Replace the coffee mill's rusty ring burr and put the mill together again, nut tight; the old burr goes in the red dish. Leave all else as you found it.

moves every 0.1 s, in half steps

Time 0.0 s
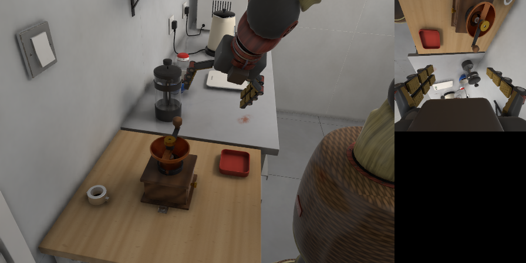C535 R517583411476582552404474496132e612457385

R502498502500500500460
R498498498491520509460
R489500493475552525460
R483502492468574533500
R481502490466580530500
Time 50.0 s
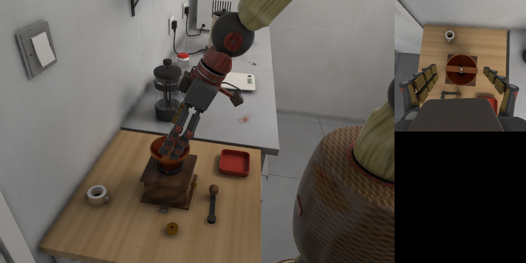C535 R491605396457590503507500600120e593467389

R499536506
R504528502
R504518500
R504508500
hold
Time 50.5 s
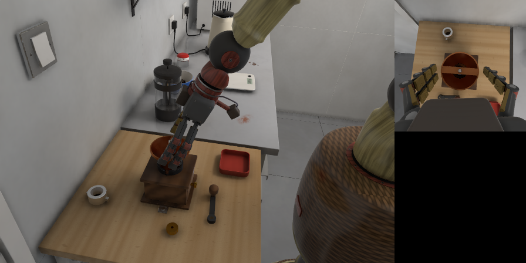C535 R491613396457590503506499600120e588470389

R502498502
hold
hold
hold
R502496502498500500468
hold
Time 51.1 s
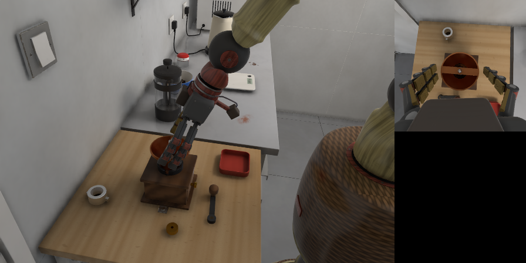C535 R491613396457590503506500600120e588470390

hold
R504498500
hold
hold
hold
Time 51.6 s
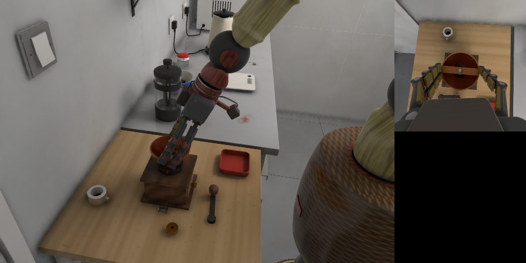C535 R491613396457590503506500600099e588470390

hold
hold
hold
hold
hold
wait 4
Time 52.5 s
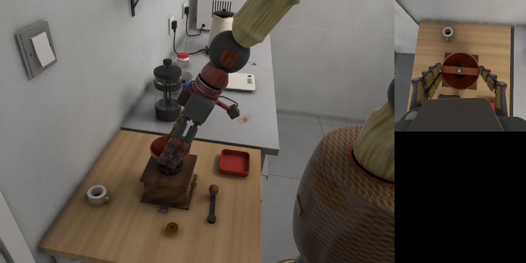C535 R491613396457590503506500600098e588470390

R502490502
R502482502
R502476502
R504476502
R502470502
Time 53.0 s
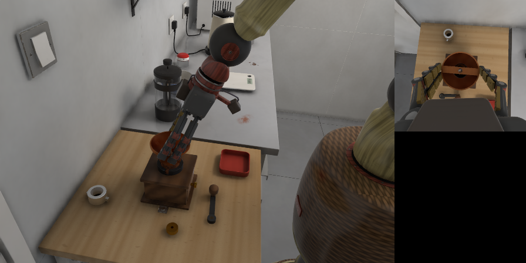C535 R491609396457590503506500600098e590468389

R502458502
R502442502
R502426500
R498410498
R494406495500498500500
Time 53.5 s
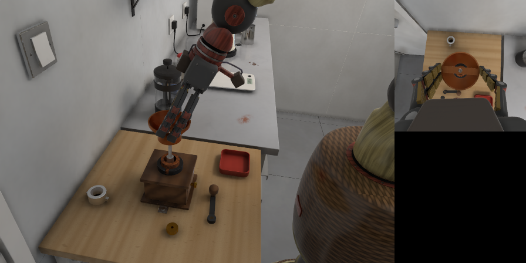C535 R491590395457590502506500600098e601463389

R487422487500496500500
R478450477500496500500
R467486468500494500500
R460516459500490502500
R457546453500490502500
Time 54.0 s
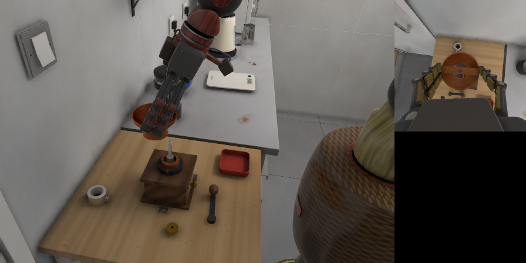C535 R482585387457590500500500600098e600463387

R455564449500490502500
R457578451498490502500
R461584453498490502500
R464588458498490502500
R466590460500492502500
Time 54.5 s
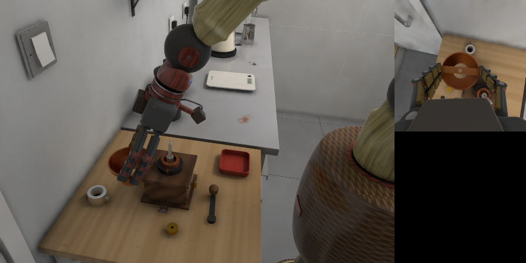C535 R470609374458590496491500600098e578472383

R466590460500494502500
R470590462500494502500
R473584469498494502500
R481574476498496502500
R489554487
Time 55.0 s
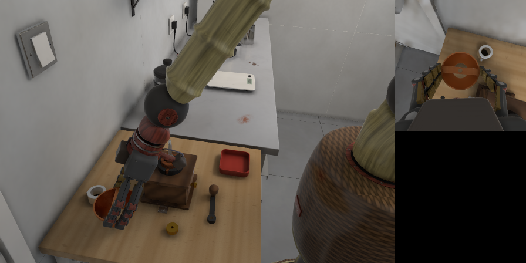C535 R462632365458591494487500599098e559487378

R498534496500498502500
R502520500
R504514502
hold
R502500502
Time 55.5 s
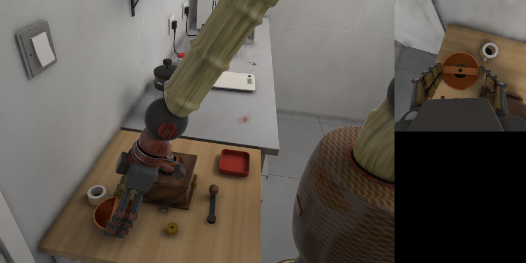C535 R462637365457590494486500599098e555491377

hold
hold
R502500502500500500518
hold
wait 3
R504494502
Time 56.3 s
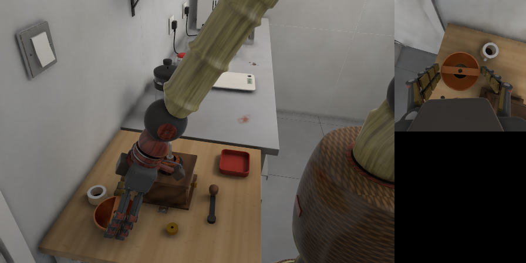C535 R461638365457590494486500599110e554491377

hold
hold
hold
hold
R502476500
R504454502500500498500
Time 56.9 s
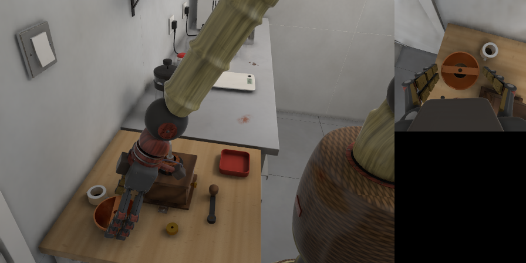C535 R462636365457590494486500599116e555490377

R509442509501502488500
R516446518503504476500
R521450525504506468500
R529458531504508464500
R532464536502510462500
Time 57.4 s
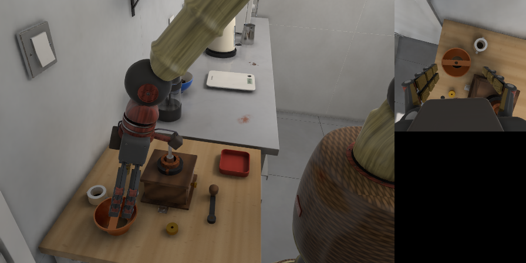C535 R466623369477597497490500600116e559484379

R536464538502512464500
R540466543503514470500
R545464549502514480500
R556462559501518490500
R563458567500520496500
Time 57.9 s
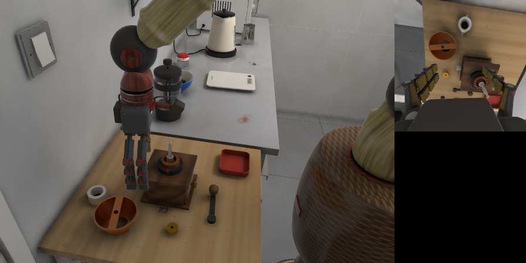C535 R477614381499600500504500600116e562480385

R563464569500520498500
R555474563500518498500
R541492547500512498500
R527502531502508498500
R514504518
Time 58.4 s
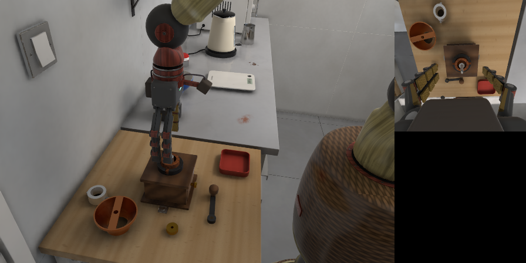C535 R490609395500600499517501598116e572474390

hold
hold
hold
hold
hold
hold
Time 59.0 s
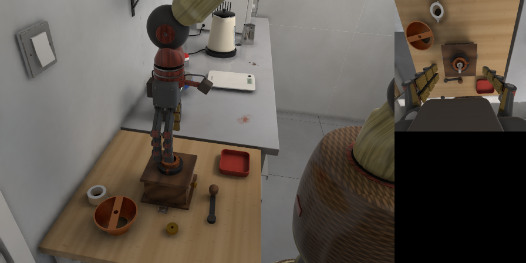C535 R491610396500600500518500598116e572474390

R502514500500500500460
R502532500498500500460
R502538500498500500460
R502532502
R504524502500500502460
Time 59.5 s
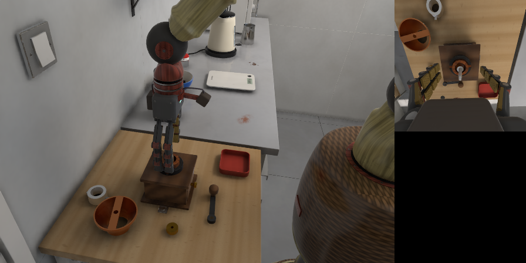C535 R490618396501600499518500598103e568477391

R504516500500500502460
R504508500500500500464
hold
hold
hold
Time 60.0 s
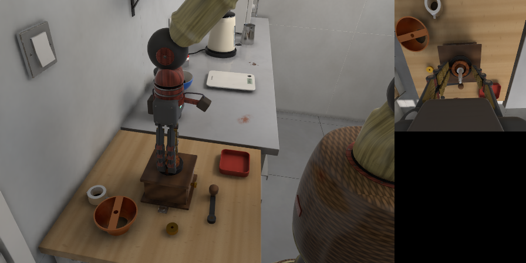C535 R491620396500600500518500598063e566478391

R502496502
hold
hold
R502496502500500500474
hold
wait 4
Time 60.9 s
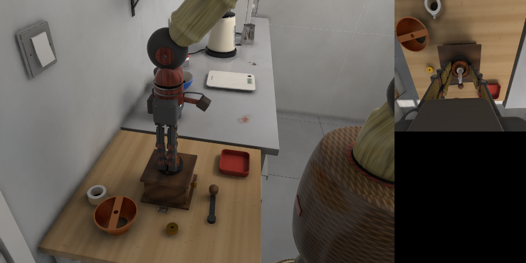C535 R491620396501600500518500598047e566478391

hold
hold
hold
hold
R502494502
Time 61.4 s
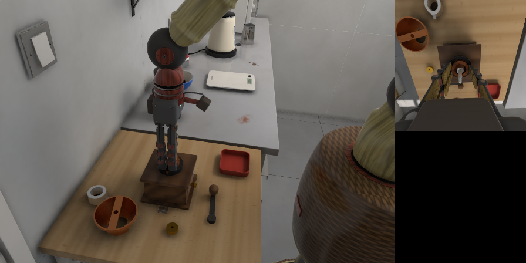C535 R491620396501600500518500598046e566478391

R502488502
R502482502
R502478500
R504472500
R502462502
